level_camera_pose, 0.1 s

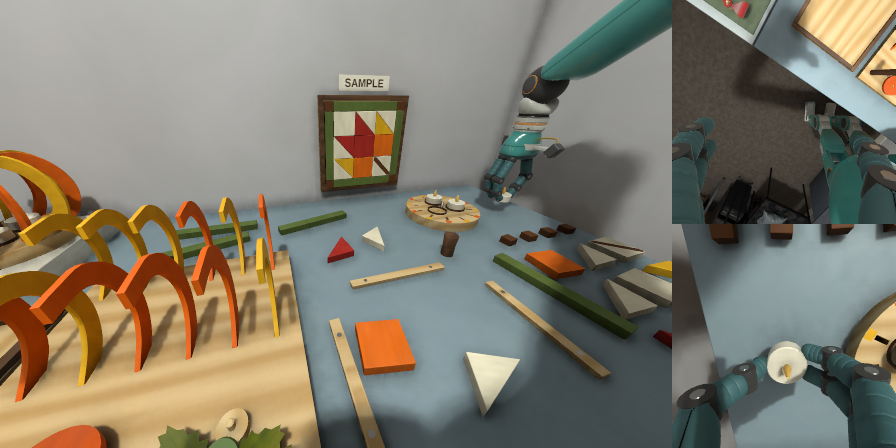R 428 203 539, 0 100 0, -97 0 -26, 29, tips 0 -22 145, 12 24 147, -12 24 146. L -396 -82 -223, 0 100 0, 70 0 72, 126, tips 0 75 145, 12 -74 147, -12 -74 147. Base. Head -46 29. Camera 234, 0 48 88, 100 0 0
R607551385500600500403500474029t500500500i500500500m500500500 L401480194500600500570500572126t500500500i500500500m500500500 B500500500 E500500

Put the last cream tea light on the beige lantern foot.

R601545383500600500401500487015t500511496i500491497m500491497 L401479194
